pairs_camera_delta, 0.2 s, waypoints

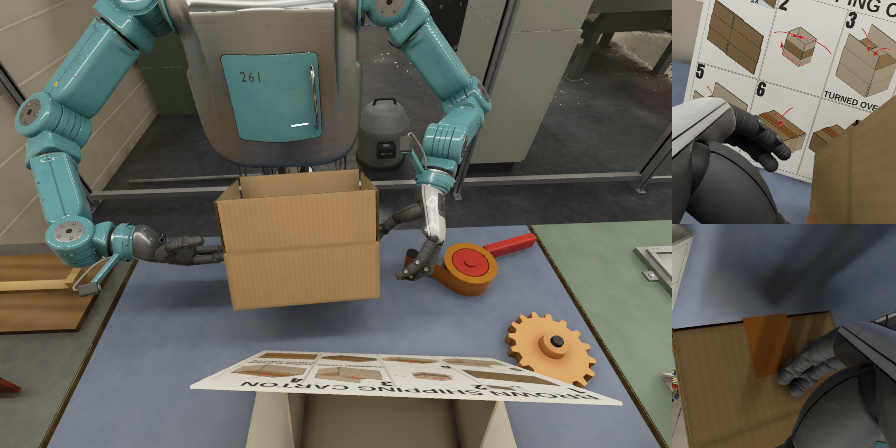R -211 39 575, 92 -17 -34, 38 26 89, 67, tips 15 6 125, 21 88 126, 4 88 126. L 97 54 589, -71 64 29, -46 -73 50, 68, tips 16 -5 124, 21 -88 125, 4 -88 125. Base. Camera 616, -2 -70 -71

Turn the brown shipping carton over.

R: position x=+10 y=+10 z=-2 rotation rx=+13.7 ry=+0.7 rz=-1.1 grip=+5 thumb thumb_x=+0 thumb_y=+0 thumb_z=+0 index index_x=+1 index_y=+7 index_z=-1 middle middle_x=+0 middle_y=+2 middle_z=+1 | L: position x=-8 y=+8 z=+2 rotation rx=+0.0 ry=-1.0 rz=-0.2 grip=+9 thumb thumb_x=+15 thumb_y=+9 thumb_z=-1 index index_x=+0 index_y=+0 index_z=+0 middle middle_x=+0 middle_y=+0 middle_z=+0 | base forward=+0 left=+0 turn_left=+0.0
